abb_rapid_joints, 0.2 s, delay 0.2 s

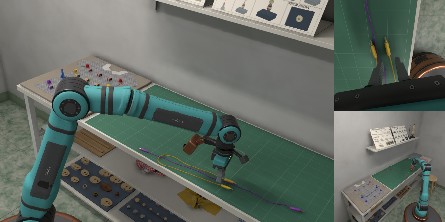R joints 35 15 94 0 72 -150, 665 -415 47, 0 0 -100, -91 -42 0, 29. Base. Camera -240 -1155 1054, 54 65 -53, 78 -62 4
MoveAbsJ [34.5,14.8,93.5,0.3,71.6,-149.6], vmax, fine, tool0;
g_MoveTo 29.0;
Set_base [0.0,0.0,0.0];

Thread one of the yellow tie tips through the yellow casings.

MoveAbsJ [34.8,15.8,95.4,0.3,68.8,-149.5], vmax, fine, tool0;
g_MoveTo 21.6;
Set_base [0.0,-0.2,0.0];
